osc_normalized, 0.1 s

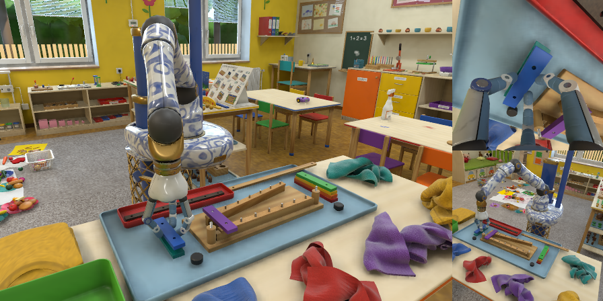R 483 -339 39, -1 0 -100, 16 99 0, 32, tips 0 -28 147, 18 12 146, -19 13 146. Base. Camera 1041 -669 466, -70 63 -34, 67 74 1

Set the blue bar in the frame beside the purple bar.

[0.019, 0.044, 0.091, 0.000, 0.000, 0.000, 0.75, 0.000, 0.000, 0.000, 0.000, 0.000, 0.000, 0.000, 0.000, 0.000, 0.000, 0.000, 0.000]
